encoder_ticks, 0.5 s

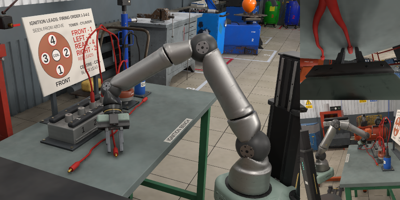R joints 63 27 29 98 27 73 61, 471 -208 837, 21 61 -76, -95 31 0, 31. Torso joints 293. Base. Camera 832 754 1397, -43 -83 -35, -89 46 0
2770,2360,2373,3162,2351,2880,2738,31,293,0,0,2048

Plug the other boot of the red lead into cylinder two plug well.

2768,2350,2371,3159,2345,2883,2742,0,293,0,0,2048
